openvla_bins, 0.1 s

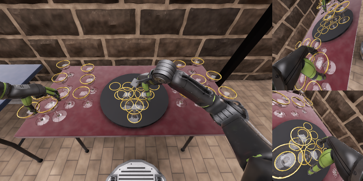R 39 4 559, 1 67 74, -43 -67 61, 96, tips 15 -12 123, 23 105 125, 7 106 126, -10 40 66, -22 40 59. L -411 64 488, -1 66 75, -66 56 -50, 80, tips 15 1 125, 24 -95 125, 6 -94 126, -10 -41 58, -21 -40 53. Base. Head 0 48. Camera 546, 0 -67 -74

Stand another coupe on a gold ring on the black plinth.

131 124 124 129 127 128 255 128 128 128 128 128 128 128 128 128 128 128 128 128 128 128 138 115 120 127 131 132 173 128 128 128 128 128 128 128 128 128 128 128 128 128 127 127 128 128 128 128 128
